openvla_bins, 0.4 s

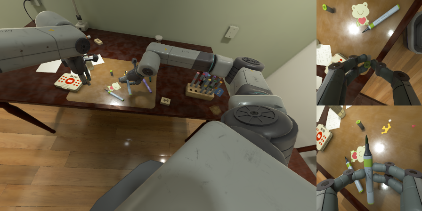R -177 -133 661, -61 14 78, 77 -16 62, 10, tips 0 -14 128, 12 13 130, -12 13 130. L -340 -118 550, -18 46 87, 39 85 -37, 3, tips 0 10 145, 12 -12 146, -12 -10 146. Camera 582, 14 -53 -84

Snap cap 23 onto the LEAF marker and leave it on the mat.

112 132 112 166 86 116 0 128 128 128 128 128 128 128 128 128 132 118 112 133 107 95 0 128 128 128 128 128 128 128 129 128
